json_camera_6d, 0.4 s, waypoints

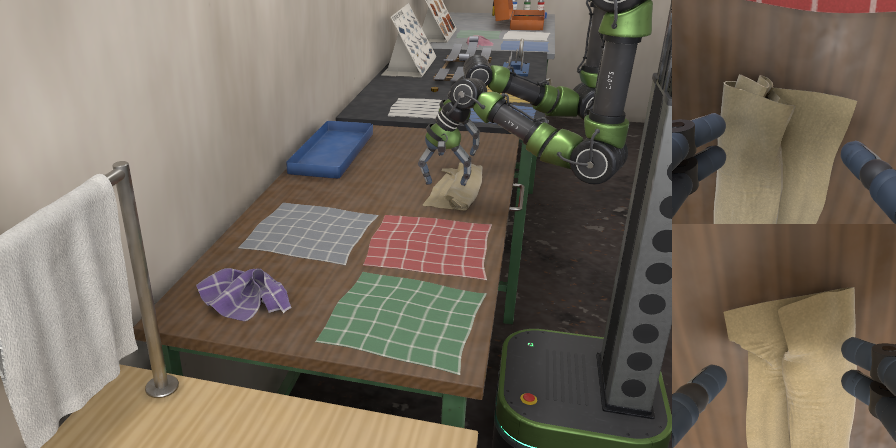R 354 -217 1910, 14 90 41, 95 0 -32, 75, tips 0 -47 146, 12 45 147, -12 45 147. L 290 -119 1718, 14 90 41, -95 0 32, 75, tips 0 46 145, 12 -45 147, -12 -45 147. Base. Camera 1585, -3 -89 -45
{"right": {"position": [0.354, -0.217, 1.910], "rotation": [0.288, -0.432, 0.855, 0.947, -0.001, -0.320], "gripper": 0.075, "thumb": [0.000, -0.047, 0.146], "index": [0.012, 0.045, 0.147], "middle": [-0.012, 0.045, 0.147]}, "left": {"position": [0.290, -0.119, 1.718], "rotation": [-0.284, 0.434, -0.855, -0.949, 0.002, 0.316], "gripper": 0.075, "thumb": [0.000, 0.046, 0.145], "index": [0.012, -0.045, 0.147], "middle": [-0.012, -0.045, 0.147]}, "base": [0.000, 0.000, 0.000]}

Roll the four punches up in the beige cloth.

{"right": {"position": [0.364, -0.216, 1.906], "rotation": [0.288, -0.432, 0.855, 0.957, 0.108, -0.268], "gripper": 0.074, "thumb": [0.000, -0.046, 0.146], "index": [0.012, 0.045, 0.147], "middle": [-0.012, 0.045, 0.147]}, "left": {"position": [0.301, -0.119, 1.716], "rotation": [-0.283, 0.433, -0.856, -0.959, -0.098, 0.268], "gripper": 0.075, "thumb": [0.000, 0.046, 0.146], "index": [0.012, -0.046, 0.147], "middle": [-0.012, -0.046, 0.147]}, "base": [0.000, 0.000, 0.000]}
